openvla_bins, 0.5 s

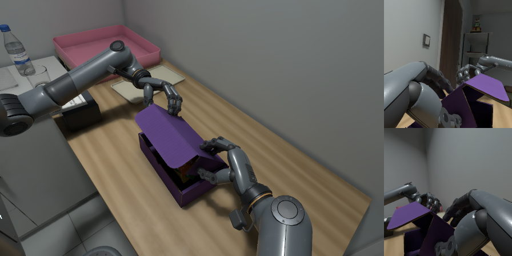R 30 75 514, -73 -1 68, 24 -94 25, 38, tips 17 19 123, 26 73 124, 6 74 124, -15 70 121. L -84 -44 621, 21 96 -19, -89 27 36, 40, tips 17 -18 123, 26 -74 125, 6 -75 124, -15 -70 121. Base. Camera 551, 8 -71 -70

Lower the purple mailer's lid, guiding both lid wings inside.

120 143 135 154 155 104 106 128 126 128 128 129 129 128 129 128 128 128 128 120 142 136 154 156 104 105 128 130 128 128 128 128 128 128 128 128 127 128 128 128 128
